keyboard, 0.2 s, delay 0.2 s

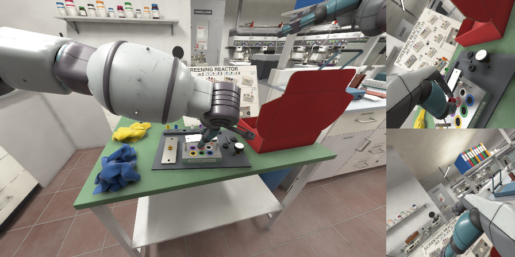R 267 -48 444, -71 26 66, 61 -24 75, 119, tips 21 -14 152, 30 130 154, 6 130 155. L 34 326 413, -37 92 12, -27 2 -96, 3, tips 22 -41 153, 24 -73 154, 9 -55 79. Camera 404, 0 54 84, 100 0 0

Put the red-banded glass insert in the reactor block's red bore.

L> f2 x3 thumb -2 8 2 index -1 -7 2
